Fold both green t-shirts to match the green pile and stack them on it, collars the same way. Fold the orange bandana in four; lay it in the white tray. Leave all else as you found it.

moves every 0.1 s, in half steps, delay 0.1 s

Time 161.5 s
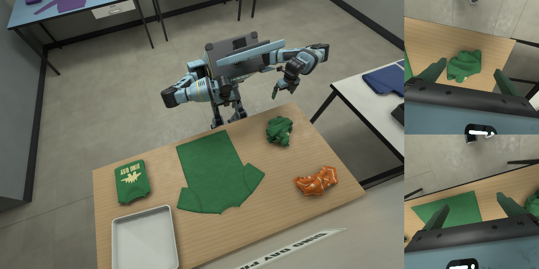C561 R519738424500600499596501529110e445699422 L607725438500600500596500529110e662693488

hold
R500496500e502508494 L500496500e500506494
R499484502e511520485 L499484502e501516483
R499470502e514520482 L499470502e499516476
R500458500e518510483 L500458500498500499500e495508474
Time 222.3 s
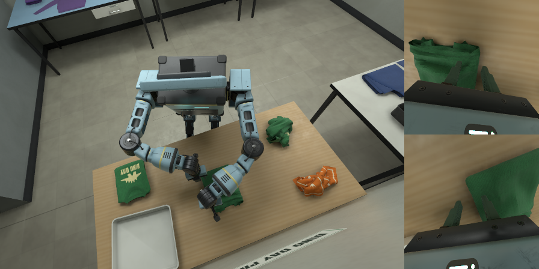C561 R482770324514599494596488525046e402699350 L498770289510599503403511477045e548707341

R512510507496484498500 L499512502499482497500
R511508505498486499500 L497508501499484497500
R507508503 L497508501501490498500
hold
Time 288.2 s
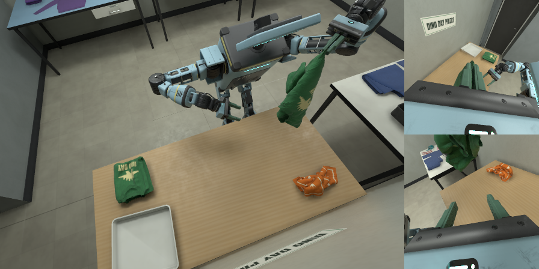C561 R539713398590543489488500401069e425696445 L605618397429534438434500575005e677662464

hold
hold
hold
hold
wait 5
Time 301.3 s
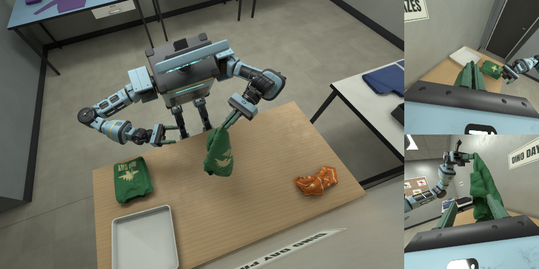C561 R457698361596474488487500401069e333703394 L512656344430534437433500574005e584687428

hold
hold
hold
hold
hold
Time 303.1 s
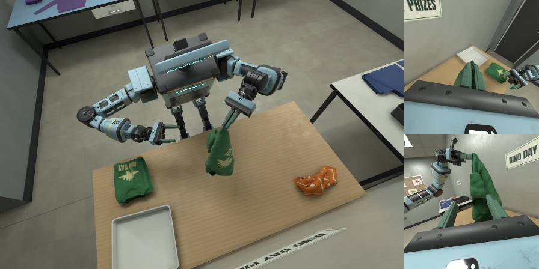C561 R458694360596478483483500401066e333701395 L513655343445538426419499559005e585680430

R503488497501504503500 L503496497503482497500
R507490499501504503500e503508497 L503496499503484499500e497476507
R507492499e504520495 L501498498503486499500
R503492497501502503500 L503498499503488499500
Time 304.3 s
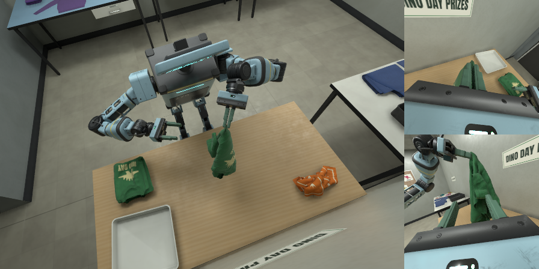C561 R461686357596486475475501403063e341726391 L514653342478546414403500525005e579666429

R515478491500504506500 L503496497504474500500
R519480491500504504500 L503496497506474500500
R519482491500504504500 L503496497504474500500
R522482489502504505500 L503496497504476500500
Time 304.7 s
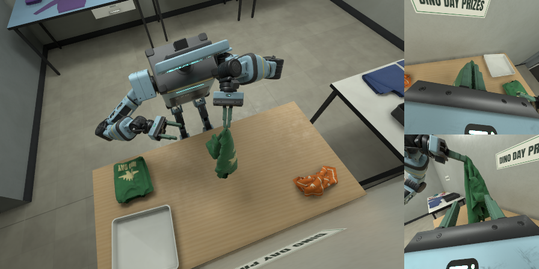C561 R464682355595490471471500404059e349728384 L515652341495550413400499505004e573661427

R522482488502504505500 L503496499504478500500
R524484488502504505500 L503496499504478500500
R524486490 L502498496504478500500
R522486489501502503500 L502496496504480502500
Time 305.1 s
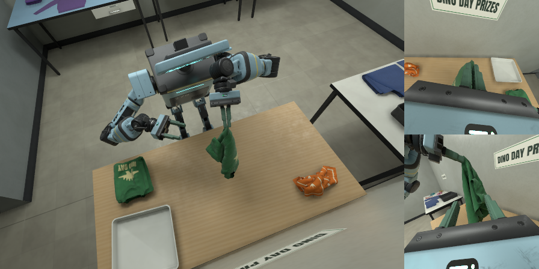C561 R470678352595494468468500405059e357728376 L515652340512553416401499486004e567656425

R522488488500504504500 L501498498502482501500
R522488489500504504500 L503496499503482499500
R521488491501502503500 L503498499504484500500
R521488491501502503497 L501498498504486502500
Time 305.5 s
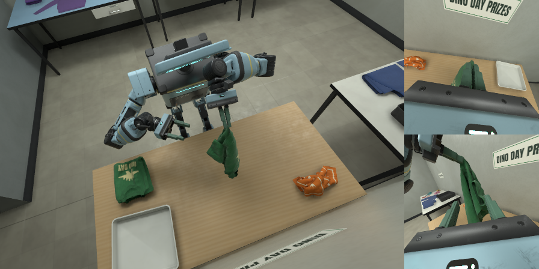C561 R474675350594497466466500406059e364726371 L516651340522555419403500474004e562653423

R519490491500502504500 L501498498502486501500
R518490492501502503500 L500498500503488499500
R518492492501502503500e530498484 L500498500502488501500
R516494494501502503500 L501498498502490501500
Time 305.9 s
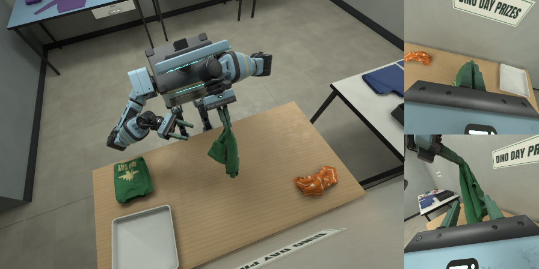C561 R479673348593499464464500407056e370725367 L516651340530557423407500464004e558652422

hold
R500498500
hold
hold
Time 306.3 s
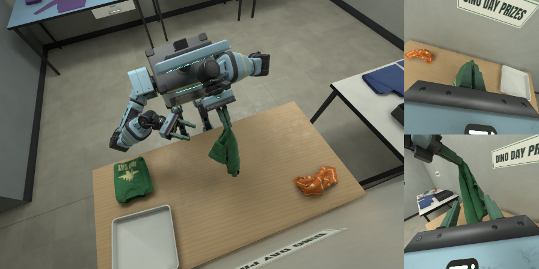C561 R480673347593500464464500407056e372724366 L516651339532558425408500461004e556651422

hold
hold
hold
hold
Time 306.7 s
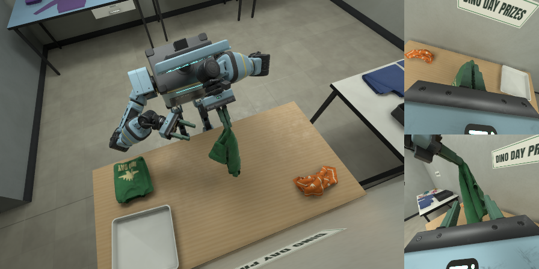C561 R480673347593500464464500407056e372725366 L516651339532557424408500461004e556651422

hold
hold
hold
hold
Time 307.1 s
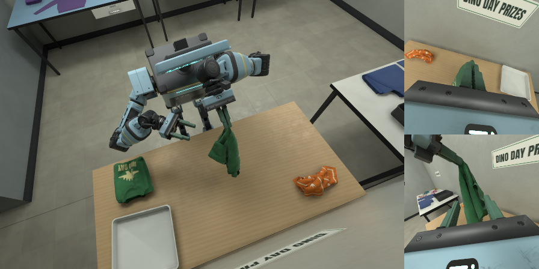C561 R480673347593500464464500407056e372725366 L516651339531557424408500461004e556651422

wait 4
R501510498500502500500
R501520498499504497500
R502528496498504495500
R502532494498506495494
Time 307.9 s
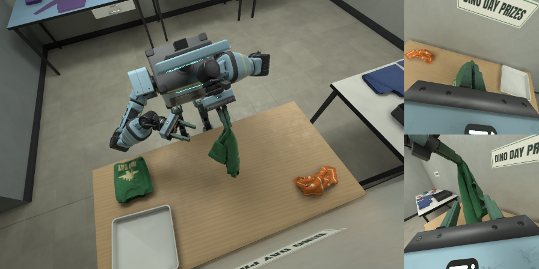C561 R480675347593498462462500407056e371728368 L516651339531557424408500461004e556651422

R506540492498508495500
R509546489497510492490
R515550485497512492500
R519550480497512492497e533568529
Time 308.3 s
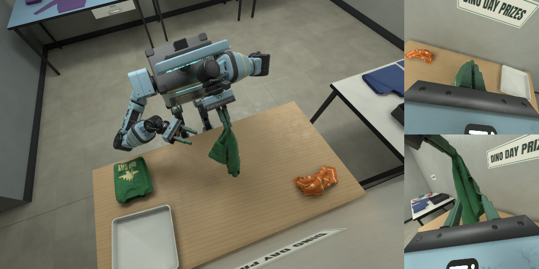C561 R481685345590493456456500410046e374739373 L516651339531557424408500462004e556651422

R523546477495512491500
R523540475495514491500
R525530476495514491500
R527522477497514492496
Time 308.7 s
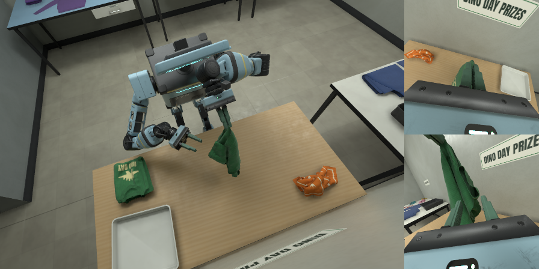C561 R486694340584486448448500415043e383752379 L516651339531557424408500461004e556651422

R528514479497512492500
R525510480496510494500
R521508485497508497500
R515504489499506497500
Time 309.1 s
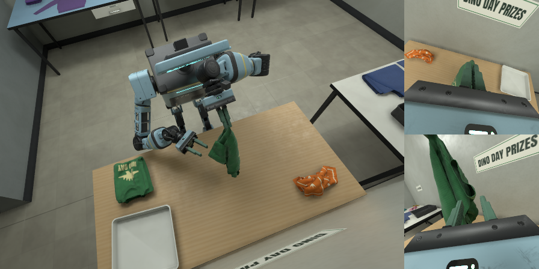C561 R492697336579480442441500419039e393758382 L516651339532557424408500461004e556651422

R509502493
hold
hold
hold
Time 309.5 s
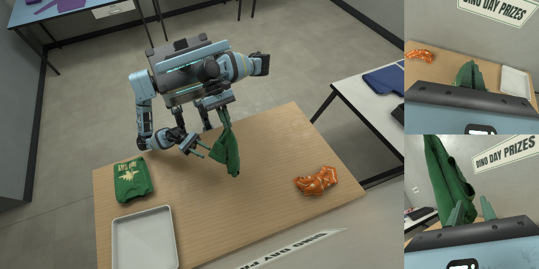C561 R494698334578480441439500420039e395759383 L516651339531557424408500462004e556651422

R503496499500502500500
R506490496501506503500
R513488490503510503500
R518486488503512503500e549500497
R521490485501510503500
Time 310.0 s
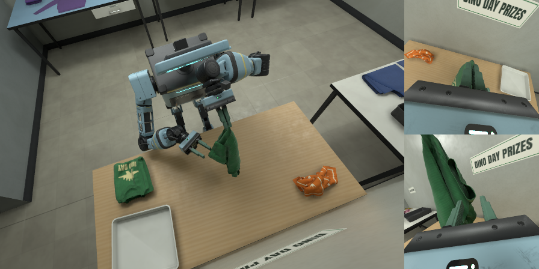C561 R496696333575482436435500424039e402758382 L516651339532557424408500461004e556651422

R525492482
R529494477
R528494475
R525498476502500501497
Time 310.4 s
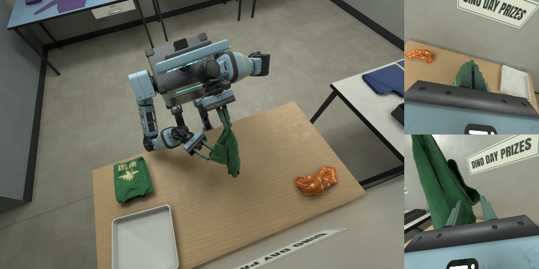C561 R502694329573482434433500426039e408756379 L516651339532557424408500461004e556651422

R522498479
R516498483
R511500489
R505502493
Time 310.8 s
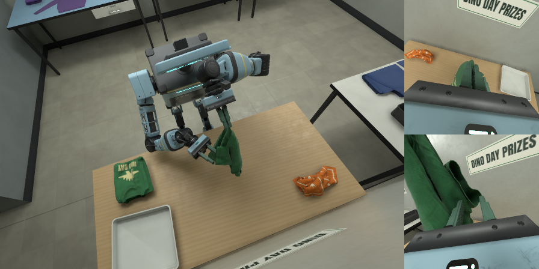C561 R506693324573483434433500426036e411754378 L516651339532557424408500461004e556651422

R501500498
R500500500500500500503
hold
hold
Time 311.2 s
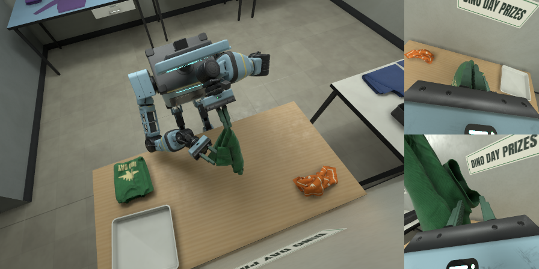C561 R506693324573483434433500426036e411753378 L516651339531557424408500461004e556651422

hold
hold
R500500500500500500497
hold
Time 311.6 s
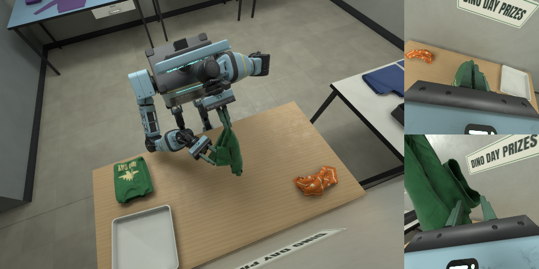C561 R506694324573483434433500426039e411753378 L516651339531557424408500461004e556651422

hold
hold
hold
hold
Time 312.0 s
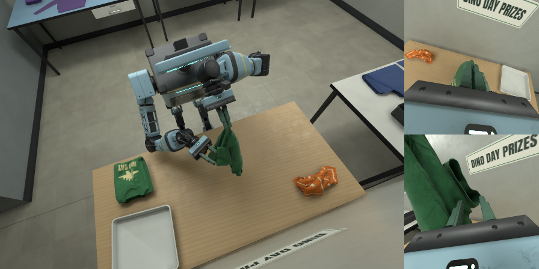C561 R506694324573483434433500426036e411753378 L516651339531557424408500461004e556651422

R500500500500500500503
hold
hold
R500500500500500500497
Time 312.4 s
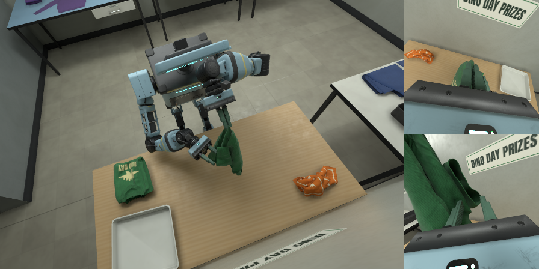C561 R506694324573483434433500426039e411753378 L516651339531557424408500461004e556651422

hold
hold
hold
hold
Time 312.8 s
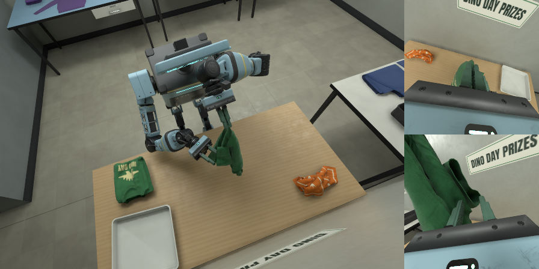C561 R506694324573483434433500426036e411753378 L516651339531557424408500461004e556651422

hold
R500500500500500500503
hold
R500500500500500500497
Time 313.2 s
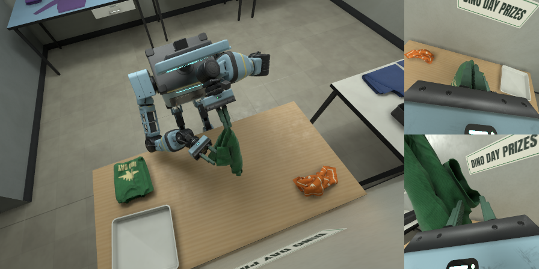C561 R506694324573483434433500426039e411753378 L516651339531557424408500461004e556651422

hold
hold
hold
hold
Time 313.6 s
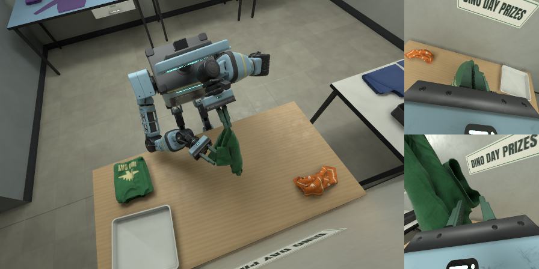C561 R506694324573483434433500426036e411753378 L516651339531557424408500461004e556651422

hold
R500500500500500500503
hold
hold
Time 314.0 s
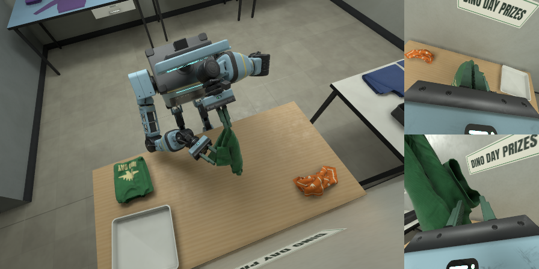C561 R506694324573483434433500426039e411753378 L516651339531557424408500461004e556651422

R500500500500500500497
hold
hold
hold
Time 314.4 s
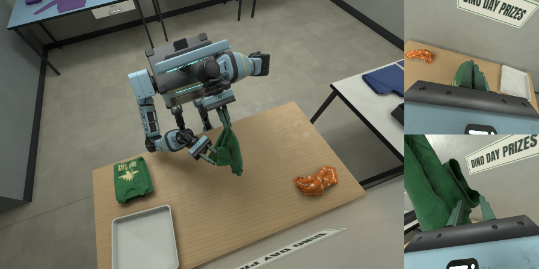C561 R506694324573483434433500426036e411753378 L516651339531557424408500461004e556651422

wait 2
R500500500500500500503
R500500500500500500513
R495500496
R490500492500500500524
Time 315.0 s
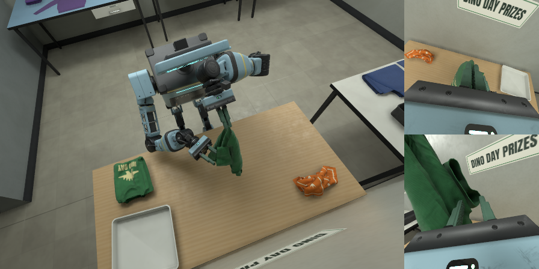C561 R506694323573483434433500426047e411753377 L516651339531557424408500461004e556651422

R488498488
R488500486500500500516e494500500
R490500487e494502500
R489500489
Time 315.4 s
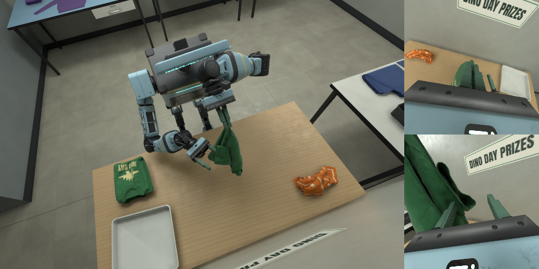C561 R503694320573483434433500426070e409753377 L516651339531558424408500461004e556651422

R490498492
R497500497
hold
hold
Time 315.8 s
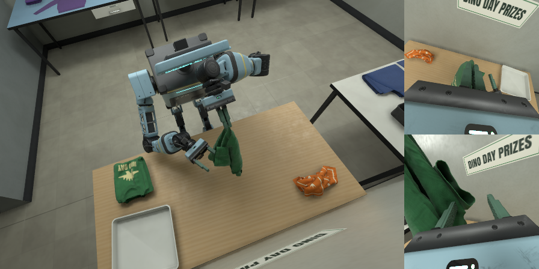C561 R503694319573483434433500426070e408753376 L516651339531557424408500461004e556651422

hold
hold
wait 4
R503500499500496500500
R507500499500490500500e477480482
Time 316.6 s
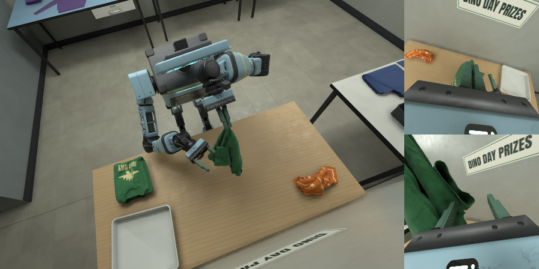C561 R503694320574483435434500425070e407752376 L516651339531557424408500461004e556651422

R509500499501486503500e466468473
R510500498501484503494e462460471
R512502498503478503500e458454470
R515502500502474505495e455444466
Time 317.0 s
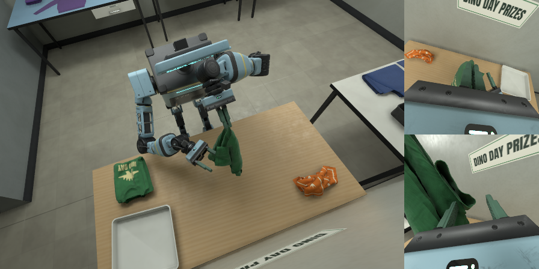C561 R505694319582485444444500417064e400744370 L516650340531557424408500462004e556651422

R516502502502470505500e447424461
R514500504502468505494e441402458
R509502504502470505500e443386461
R508502506502472505497
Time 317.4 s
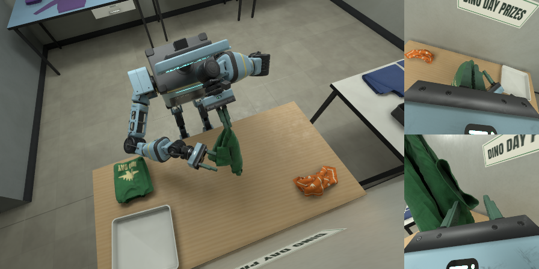C561 R509694320593489464464500407053e388725362 L516651339532557424408500461004e557651422

R508502506502476505500
R502500501502480505500
R500500500500486504500
R497500501501490503500
